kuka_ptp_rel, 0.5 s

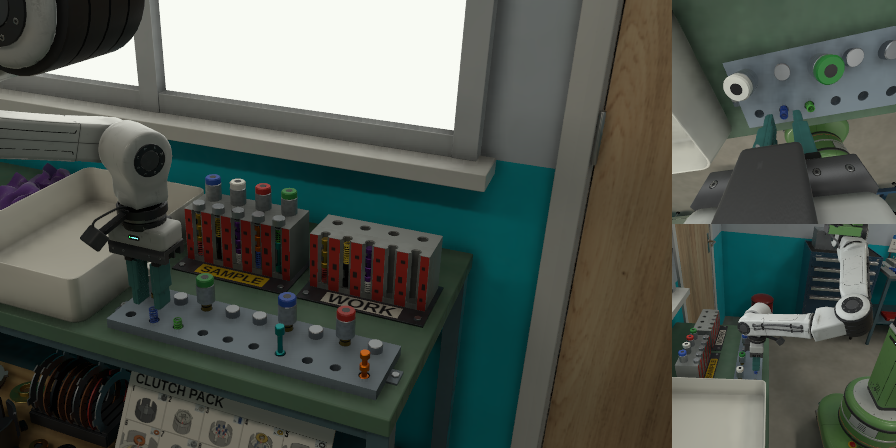R joints -88 67 115 105 -61 -74 -25, 642 169 860, 0 0 -100, -1 -100 0, 26. Torso joints 547. Base. Camera -131 -412 1434, 84 32 -44, 36 -93 2

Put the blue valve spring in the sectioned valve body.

PTP_REL {A1 0.03, A2 -0.86, A3 0.70, A4 -1.28, A5 0.77, A6 0.88, A7 0.55}
